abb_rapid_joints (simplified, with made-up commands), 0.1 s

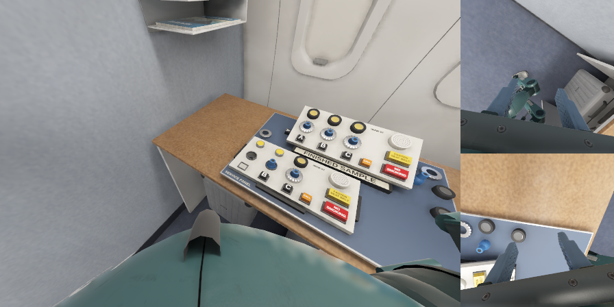R joints 76 130 -72 97 -80 97 79, 117 -648 194, 0 1 -100, -94 34 0, 64. L joints 90 110 -70 130 -77 105 88, 239 439 196, 0 0 -100, 92 -40 0, 60. Torso joints 361. Base. Head -7 47. Camera 108 -10 468, 68 -9 -73, -13 -99 0
T_ROB_R: MoveAbsJ [76.2,129.9,-71.8,96.9,-80.0,96.5,78.9], v10, fine, tool0;
T_ROB_R: g_MoveTo 63.8;
T_ROB_L: MoveAbsJ [90.0,109.6,-70.4,129.8,-77.3,105.1,88.2], v10, fine, tool0;
T_ROB_L: g_MoveTo 59.8;
Set_torso [360.8];
Set_base [0.0,0.0,0.0];
Set_head [-7.3,47.0];

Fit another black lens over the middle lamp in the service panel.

T_ROB_R: MoveAbsJ [76.3,130.0,-71.8,97.0,-80.0,96.5,78.9], v300, fine, tool0;
T_ROB_L: MoveAbsJ [90.0,109.5,-70.4,129.8,-77.3,105.1,88.2], v200, fine, tool0;
Set_base [-0.8,-2.9,4.2];
